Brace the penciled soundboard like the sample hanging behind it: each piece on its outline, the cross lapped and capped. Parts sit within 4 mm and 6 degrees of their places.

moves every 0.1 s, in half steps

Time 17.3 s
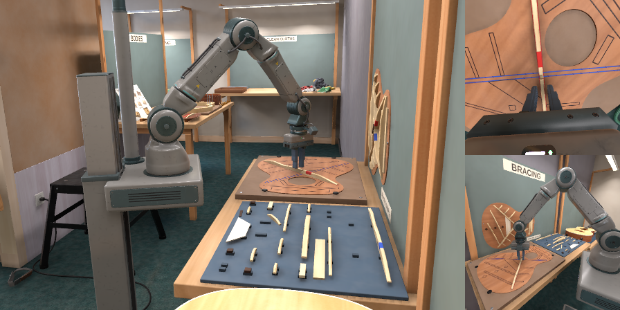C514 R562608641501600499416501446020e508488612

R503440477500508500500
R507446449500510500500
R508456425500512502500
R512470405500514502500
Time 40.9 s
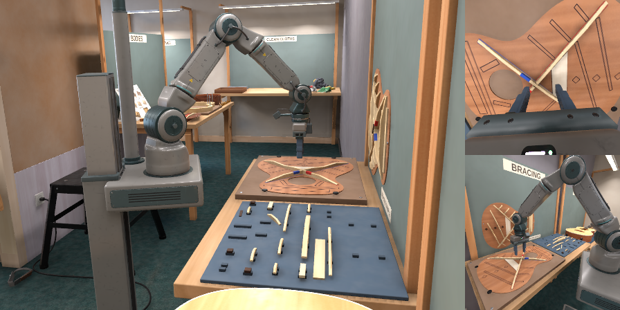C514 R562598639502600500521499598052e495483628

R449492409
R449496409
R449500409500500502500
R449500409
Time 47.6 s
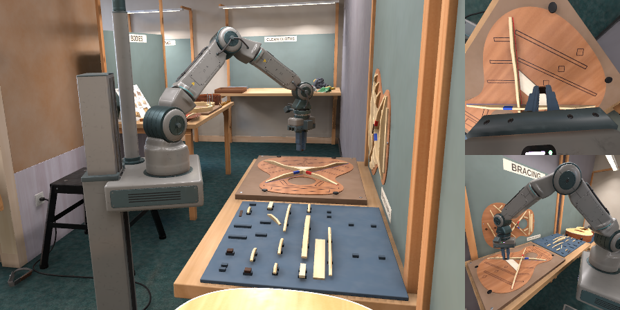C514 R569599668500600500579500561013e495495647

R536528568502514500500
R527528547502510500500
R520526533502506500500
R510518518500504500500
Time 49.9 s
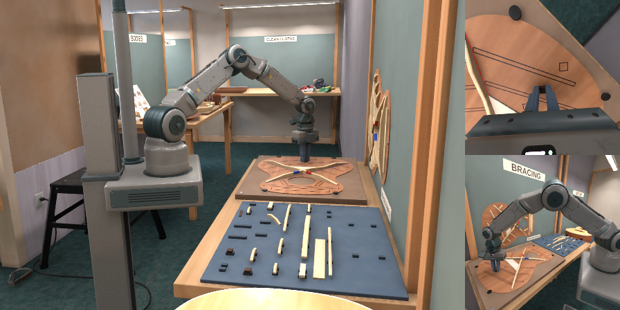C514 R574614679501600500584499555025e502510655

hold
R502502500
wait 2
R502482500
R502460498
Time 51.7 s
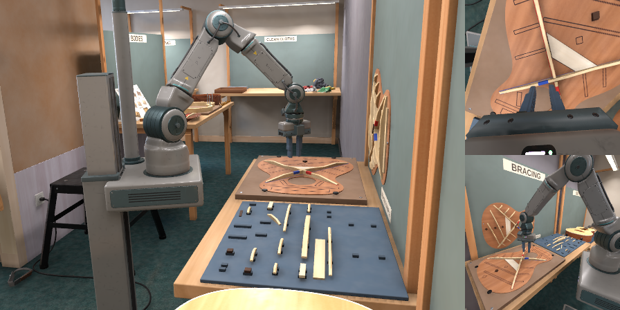C514 R555597631502600501593498538026e488481632

R459498397498510502500
R459500397500510502500
R461500396500512500500
R459500397500512500500
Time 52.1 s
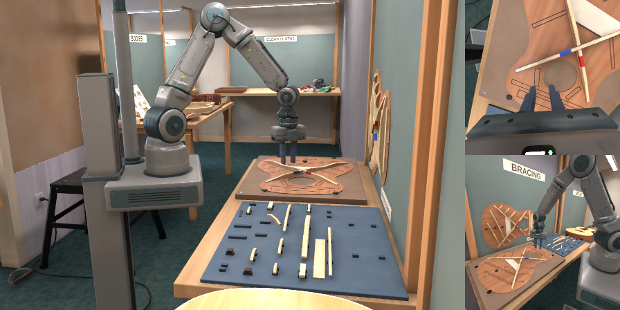C514 R547597608501600500595499530026e487476622

R459500398498512500500
R459500397498512500500
R459500397500510500500
R459500397500510502500
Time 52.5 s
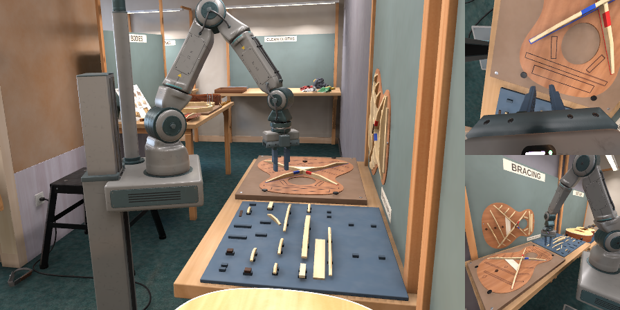C514 R538597586501600500598499522026e485473612

R459500397500512502500
R459500397498512500500
R459500397498510500500
R459500397500510500500
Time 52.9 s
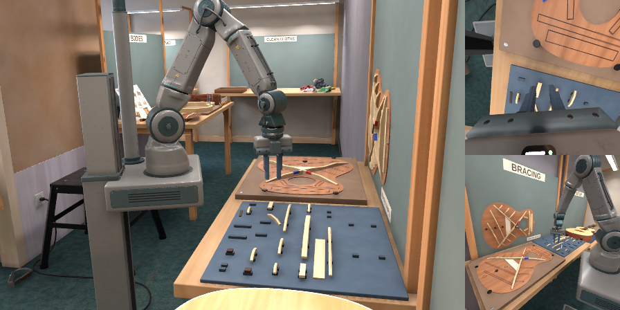C514 R530597567501600500599499515026e486472602

R461502398500512500500
R461500398500512500500
R461500396500510500500
R461500396500510500500
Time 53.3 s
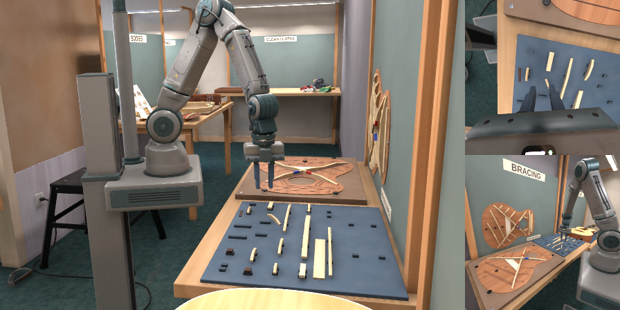C514 R521597542501600501600499506026e489473590

R459502397500512502500e524518452
R459502397498512500500e526522449
R461502396498512500500e520522442
R459500397500510500500e514524435
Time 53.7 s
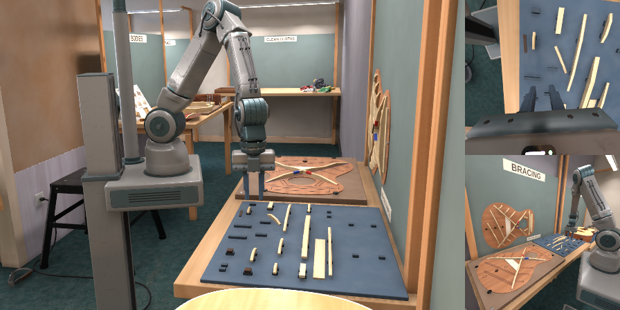C514 R512597519500600500600500497026e494477579

R459502397500510500500
R461502396500512500500
R461504396500512500500
R459506398500510500500
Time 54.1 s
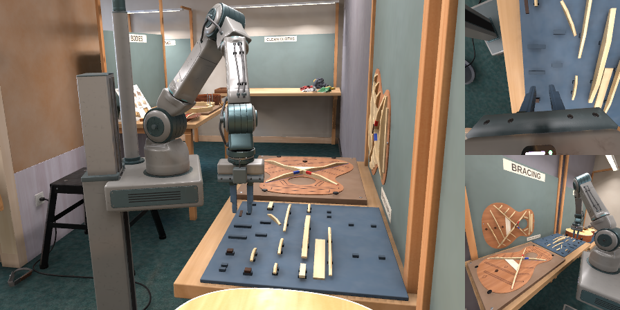C514 R504598497500600501599500489026e496484564

R464510410498510500500
R471512425498508500500
R477512444500506500500
R483510459500504500500
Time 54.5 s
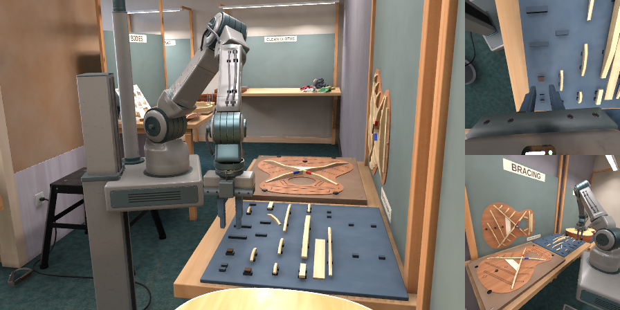C514 R497600480500600501599500483026e497491551

R490508474
R495504487498502500500
hold
R500500500
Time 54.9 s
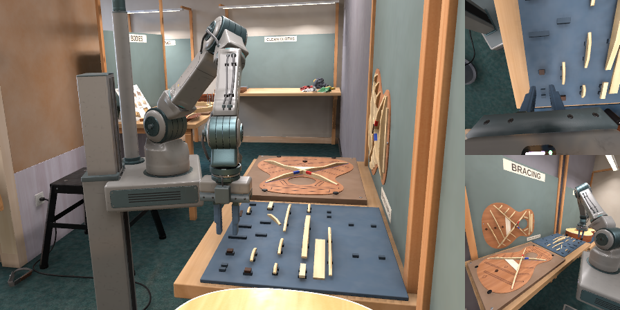C514 R496601477500600500598500482026e497493548

hold
hold
hold
R501510512500502498500
R503522524
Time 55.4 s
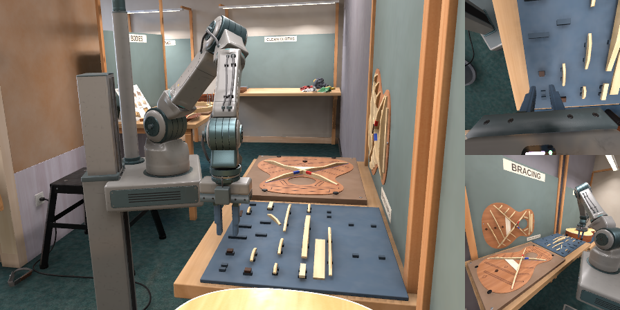C514 R496602477500600500598500481026e497493549

R506530525500502500500
R505532521498502500500
R503536514
R500536508500502500500
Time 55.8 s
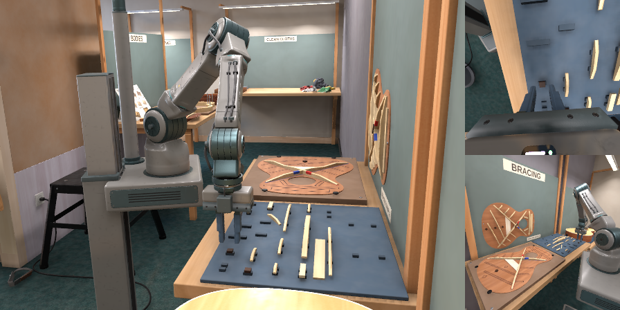C514 R497610482500600499598499480026e498494549

R498532502500502500500
R500526500
R500518500
R500512500
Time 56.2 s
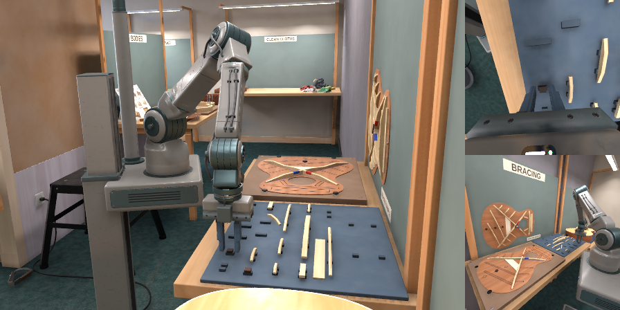C514 R497615482500600499598499479026e499497547

R500506500
hold
hold
R500500500500500500483
hold
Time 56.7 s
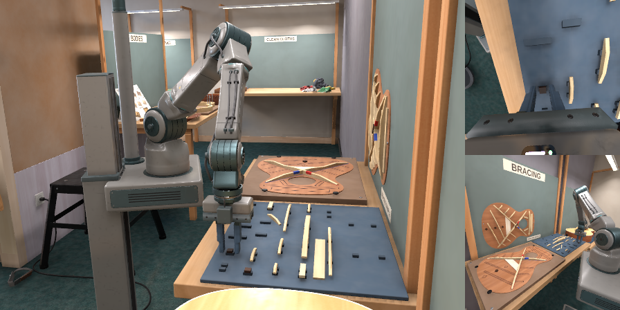C514 R497615482500600499598499479021e499497546

hold
hold
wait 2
R500480500
R500458502
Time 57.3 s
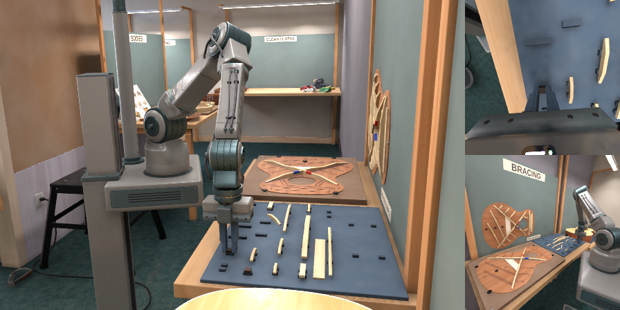C514 R497614482500600499598499479013e499496547

R505444511500498500500
R510440525500496500500
R521444547500492500500e495458559
R528454570500490500500e495456569
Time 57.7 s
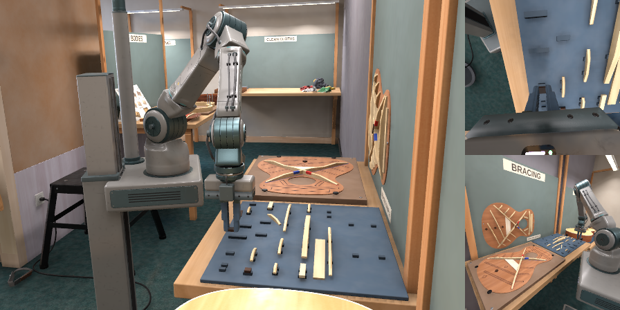C514 R498603486501600499598499481013e497488556

R534470591500490500500e494458575
R539482600500490500500e490462576
R539490602500490502500
R539496604502488502500
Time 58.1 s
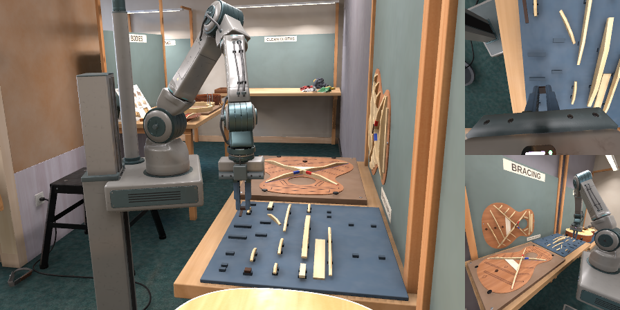C514 R506597508501600499599499490013e495480572

R539498604502488500500
R539498604500490500500
R541498603500490500500
R541500603500488500500
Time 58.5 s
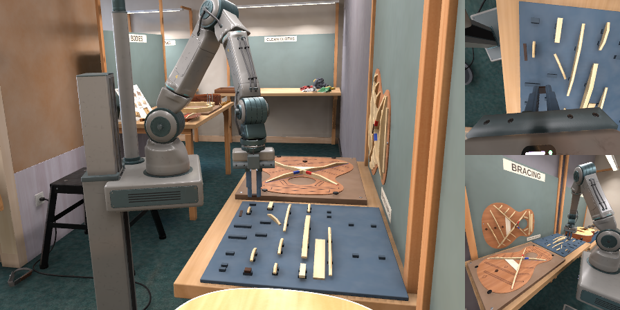C514 R515597530501600499600499498013e491475586

R539500602502488500500
R539498604502490500500
R539498604500490502500
R541500603500490500500
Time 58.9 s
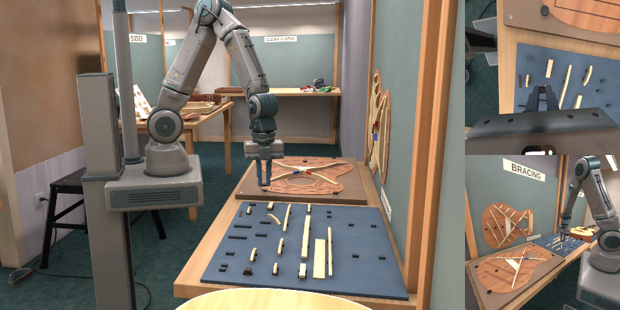C514 R523597553501600499600499506013e487472597

R541500602500488500500
R539498602502488500500
R539498604502490500500
R541500603500490500500
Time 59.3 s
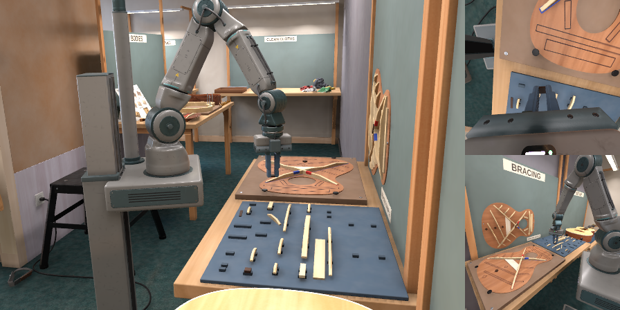C514 R532597575501600500599499514013e485472607

R541500603500488500500
R541500603502488500500
R541500602502490500500
R539500602500490500500
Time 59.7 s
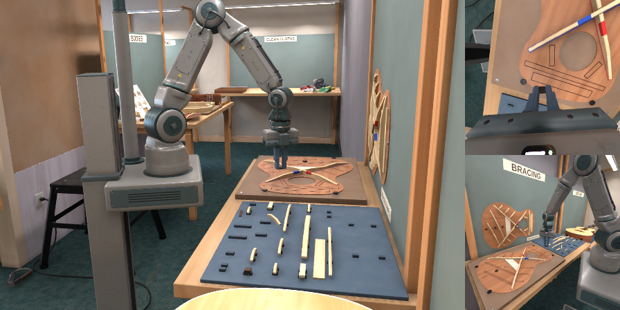C514 R541597597501600500598499522013e485473617

R539500604500488500500e506518554
R539500604502488500500
R541500603502490500500
R541500602502490500500
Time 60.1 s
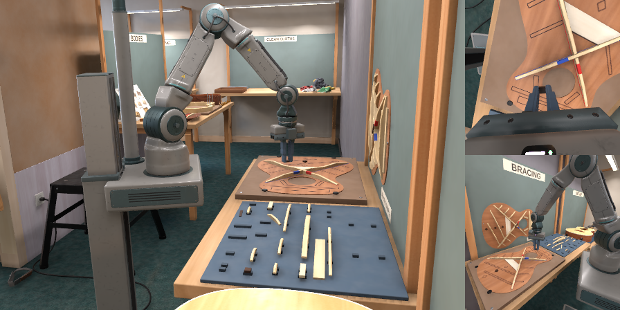C514 R548597617500600500596500529013e486478628

R541500603500490500500
R541500603500490500500
R541500603502488500500
R541500603502488500500
